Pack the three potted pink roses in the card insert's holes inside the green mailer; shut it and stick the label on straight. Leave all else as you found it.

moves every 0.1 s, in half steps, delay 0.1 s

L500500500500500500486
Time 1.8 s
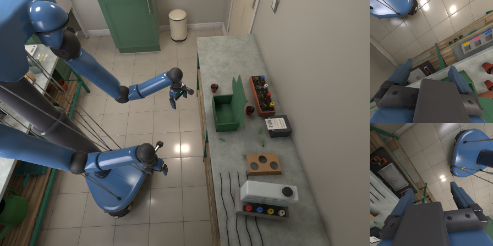C559 R456747331501600501403501524094e377708328 L483748438503600500563498578094e407715429

R487506487497502501500 L500500500500512500500
R470518466492504502500 L500498500500532500500
R449528447486508503500 L498498499502554501500
R434532433482510502500 L498498499503574499500
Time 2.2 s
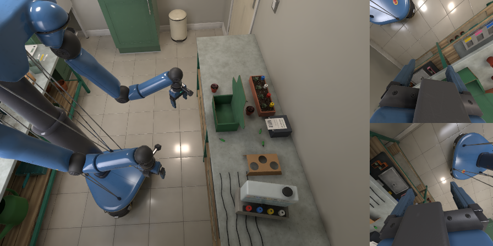C559 R451750326500600497403501526094e375709327 L484748438502600500575498566080e407715429

R426532427481510504500 L498500499503584499500
R423532428482510505500 L498500499503586499500
R422530430484510506500 L500500500502586501500
R422526430486510507500 L500500500502586501500
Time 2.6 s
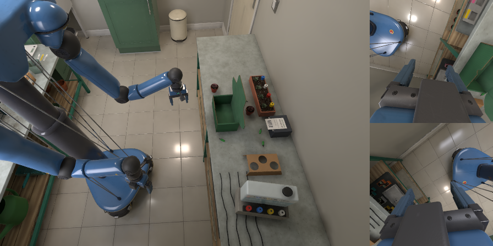C559 R435757310497599483406502533094e361716325 L483748438503600501600497508080e406715428

R421524431485512509500 L500500500503578499500
R419524430486512510500 L500498500503566499500
R418522432487512508500 L503496507503544495500
R417520434488512507500 L506494516502520487500
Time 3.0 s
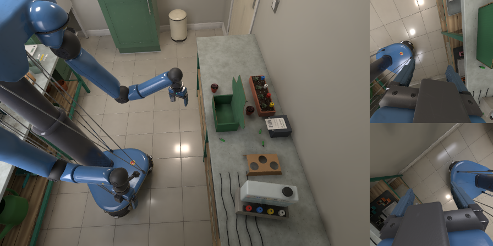C559 R417763294489596474409500542094e347719324 L484748438503600501589497455080e406715428

R417518434488512507500 L510492525501508479500
R414516434488512507500 L513488535503506473500
R413516436490512508500 L516486544504506472500
R415516437490510508500 L517484551507508471500
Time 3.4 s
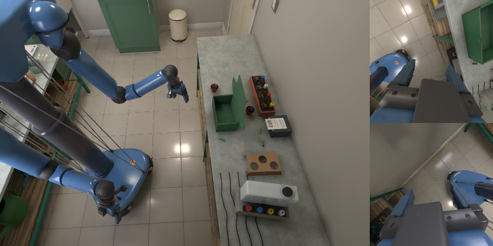C559 R398767279481593468413500550094e335721325 L486746444520598502583484447080e402717429

R415516437491512506500 L516486556506510476500
R417516436490512505500 L513486556504510483500
R417516436490512505500 L508490543504508491500
R415514437492512505500 L504494524503504495500
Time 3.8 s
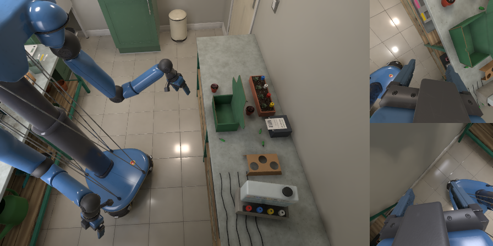C559 R379770265474589464418500557094e327721328 L489743456536593503576473441080e397718432

R422512444494510506500 L501498510501502498500
R435510453495510504500
R454508468496506502500 L500500500
R476504482496502502500
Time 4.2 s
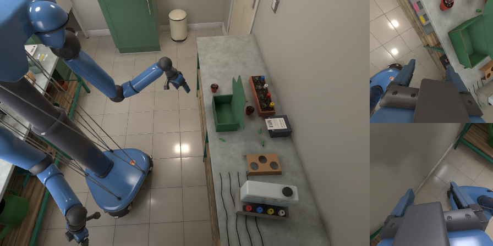C559 R363773254469587463423500564094e324721332 L490743458537593503574472439080e397718433

R493502493497502501500
R498500499
hold
hold
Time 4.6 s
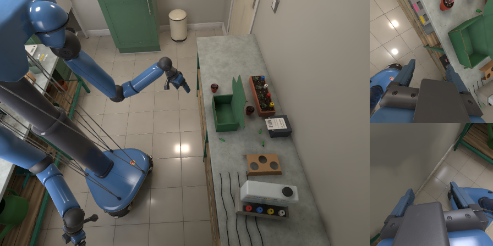C559 R360774253468587462424500565094e324720333 L490743458537593503575472439080e398718433

hold
B501500501
B504502503
B507504507
B511506511
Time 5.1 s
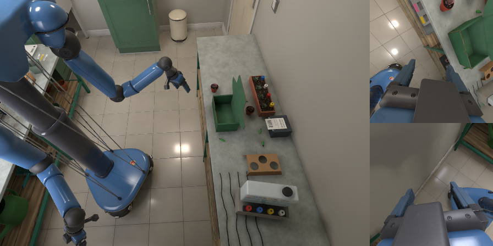C559 R362774253468587462423500564094e325720333 L490743459537593504575472440080e398718433

B514507514
B517509516
B520511519
B524513523
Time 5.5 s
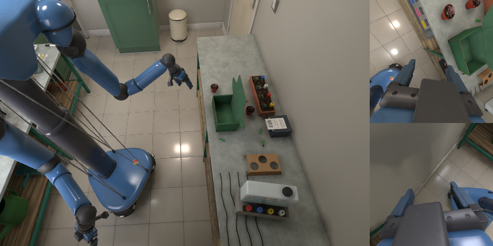C559 R376774255470587460420500561094e334720333 L494743467537593505578472443080e403718436

B526514526
B529516528
B531517530
B533518532
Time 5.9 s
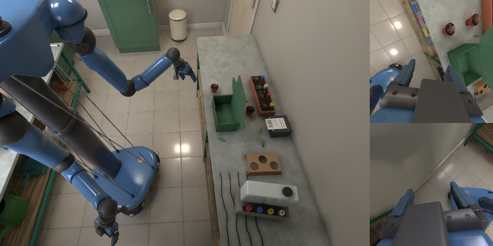C559 R400774260473587458416500554094e351720334 L501743481536593508582472450080e411718442

B535519535
B536520536
B538521537
B539522538
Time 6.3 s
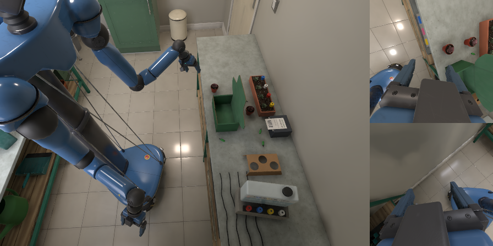C559 R431774269478587455410500544094e374720338 L507743500535593512587472459080e422718452

B540523540
B540523540
B540522540
B540522540
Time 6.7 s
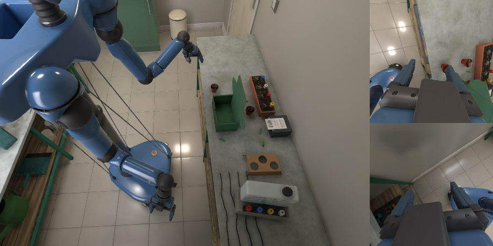C559 R466774285484587453406500533094e399720345 L512743523533593516591472470080e434718464

B540522539
B540522538
B538522538
B537521537
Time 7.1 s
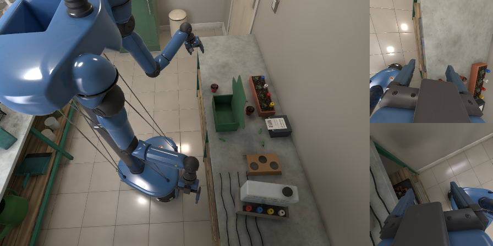C559 R497774304489587451402500521094e424720356 L514743546531593520594472482080e444718478

B536520535
B534518533
B532517532
B529516529
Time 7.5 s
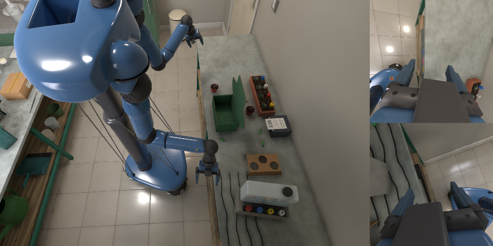C559 R523774324495587450401500510094e445720368 L513743567529593523596472492080e451718492

B527515526
B524513524
B522511522
B519510518
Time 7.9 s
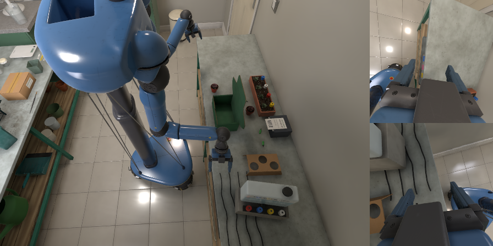C559 R540774340499587450400500502094e460720378 L511743582527593526596472500080e455718502

B515508514
B512506512
B509505509
B505503505
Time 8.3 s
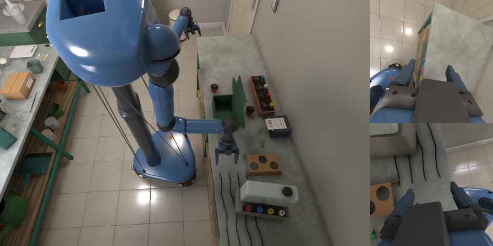C559 R549774350501587450400500498094e468720385 L510743590526593527596472504080e457718509

hold
hold
hold
hold
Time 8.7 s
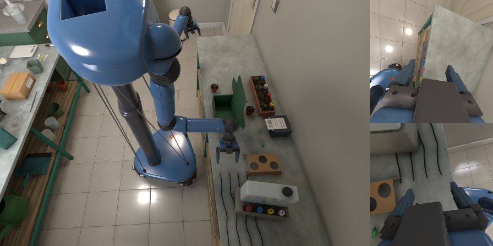C559 R550774351501587450400500497094e469720386 L509743590525593527596472504080e458718510

hold
hold
R527498489497500501500 L510506480503510499500
R554496473496502499500 L518510457507520500500
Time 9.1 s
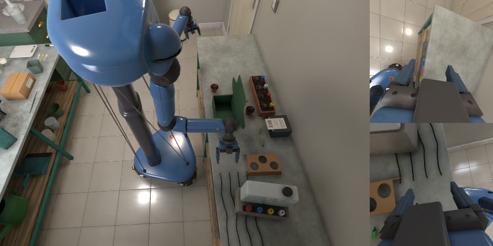C559 R550774350501586450400500497094e469720386 L510743590526593527596472503080e458718510

R578496465493502500500 L524514437510526499500
R594496466493502500500 L530516424513530499500
R602494476496502499500 L531518420513534499500
R602494490 L530518422513534499500
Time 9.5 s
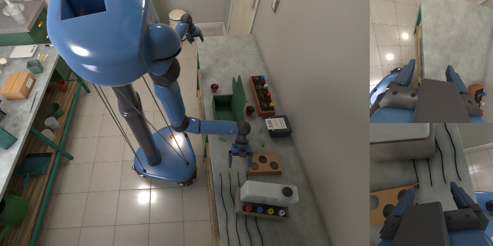C559 R569773343500584446400500499094e486720385 L516747575532590529594473481080e453720499

R602492502 L529518423511534498500
R600494508503500499500 L529518423510534499500
R587502509507500500500 L527518422510534499500
R568508509508498498500 L527520422510534499500
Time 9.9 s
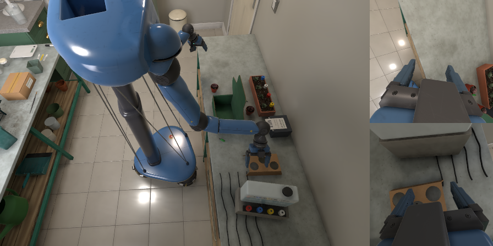C559 R591772344500584446400500500094e510715383 L522751558540588527585475454080e446721488

R542508506506498499500 L526518419509534501500
R518506502 L525518421509534501500
R506502502503500499500 L523518422509536501500
L523518422509536501500
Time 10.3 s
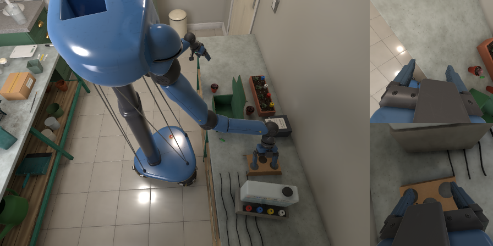C559 R599774345500586449400499499094e520710382 L528755540546586523570480432080e438720483

L523518422509534501500
L521518420509534501500
L521518420508534503500
L521518420508534503500
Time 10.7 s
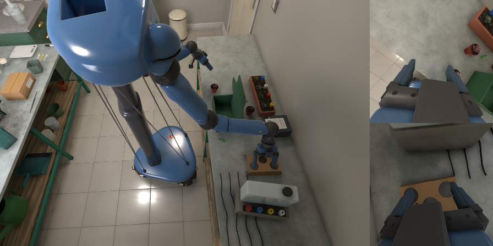C559 R599774345500587450400500499094e521710382 L533759522550585516550487414080e431719482

L521518420508536503500
L520520422508536503500
L519518424508534503500
L519518424508534503500
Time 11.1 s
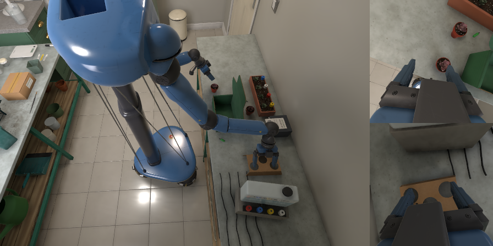C559 R599774345500587450400500499094e521710382 L537763505551586509525495403080e429719485

L516516432505530503500
L511512447505522503500
L506506468502514501500
L503504485500508500500
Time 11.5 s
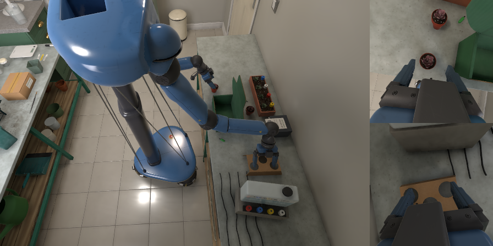C559 R600774345500587450400500499094e521710382 L541766491550587503506500400080e431720488

L501502496
hold
L500498500
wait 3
R512506515500498500500 L499510516
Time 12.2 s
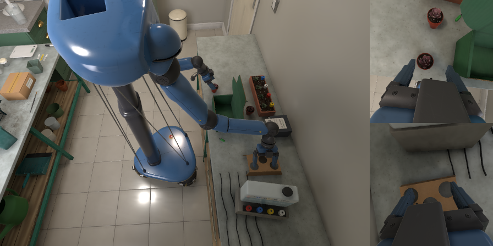C559 R600774345500587450400500499094e521710382 L541767490550587501503500400080e432720489

R524516525500496500500 L501522532
R518532512 L511536524
R507546493500498500466 L521546509500500500472
R501542484 L522542500
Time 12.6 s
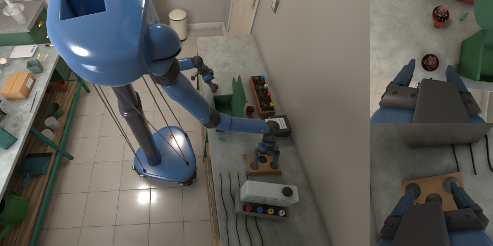C559 R603777348501586450400500497094e525708382 L542772494550587501503500400080e433720488

R501530484 L517530499
R499516490 L510516499
R499506494 L503508499
hold
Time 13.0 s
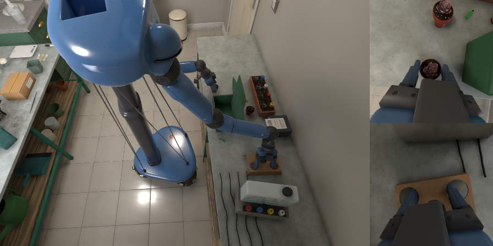C559 R603785345501587450400500497067e528706381 L546779494550587501503500400056e437720488

R500502500
R500502500
R500502500500500500497
R500500500 L500500500
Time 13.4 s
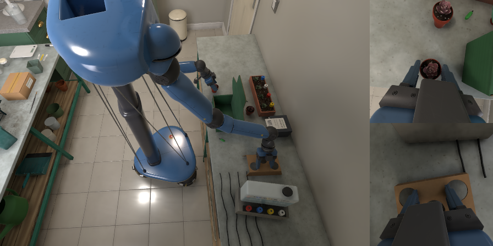C559 R603785344501586450400500497062e528706381 L546779494550586501503499400055e437720488

R500486500 L500490500
R495470497 L500474500
R472456489497492501500 L497456501500492500500
R447446479493484503500 L496444499500482500500
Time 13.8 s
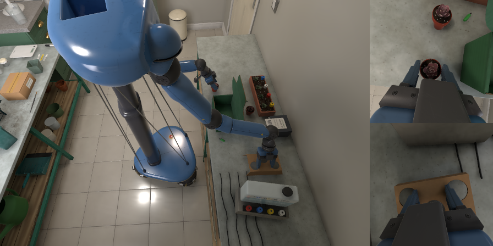C559 R602780344502586450400500496062e526707381 L546775494550587502504500400055e437720488

R424442481491482503500 L492438490500474500500
R411444490489480502500 L488438482500468500500
R405450502487478501500 L485440476500468500500
R405456517487478501500 L484440473500468500500
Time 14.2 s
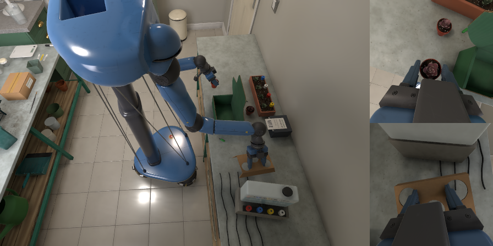C559 R585768341509583445402498481062e504717383 L544762492548587512525500403055e436720489

R407462530486478503500 L483440472500468500500
R407466540487478501500 L481442471500468500500
R409470548490476501500 L481450474500472500500
R414474554493474500500 L485460478499476502500
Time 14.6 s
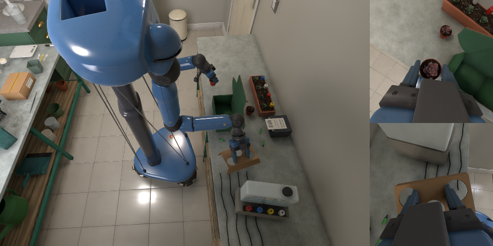C559 R565760348518578440407495465062e477721386 L540749485544586524548500412055e439721490

R420476560497470498500 L493474486499484502500
R427478567501466496500 L497488493
R441482572507466497500 L498496499500498500500
R455484573513466499500 L498498499
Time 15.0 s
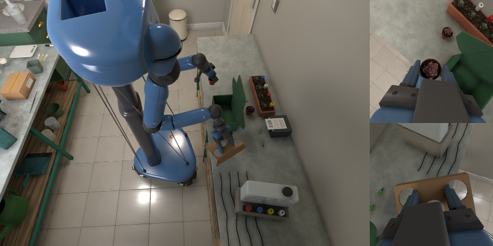C559 R548755362534576445417496444062e452717382 L538744483541587528556500417055e443721490

R472484572516466498500
R482486572517466499500
R491486573518466502500
R497486574518466502500
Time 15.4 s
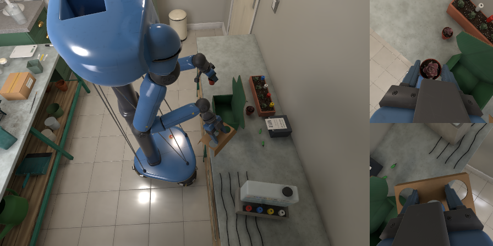C559 R542751378546581465434504425062e440712373 L538744483541587528557500418055e443721490

R503486576516464501500
R510488576513464502500
R516490578512464500500
R520494580512462500500
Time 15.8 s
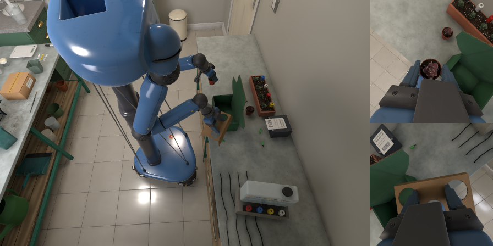C559 R543748395552585487457513411062e441711368 L538744483541587528557500418055e443721490

R526500584510462499500
R533506588510464499500
R539510595510466499500
R542514599509466501500
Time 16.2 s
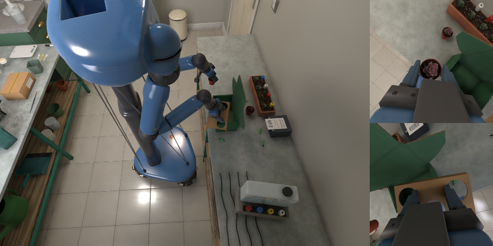C559 R549749414553585508483520403062e449715369 L538744483541587528557500417055e443721490

R537514589507472500500
R532512571507480500500
R521506545506486502500
R509502523
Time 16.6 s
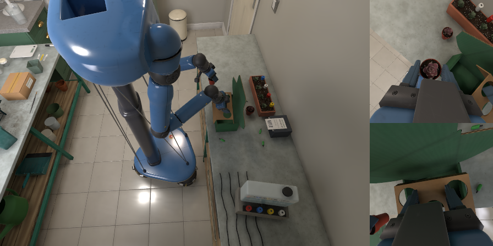C559 R557752432550584522501525403062e462719375 L538744483541587528557500417055e443721490

hold
R500500500501500498500
hold
hold
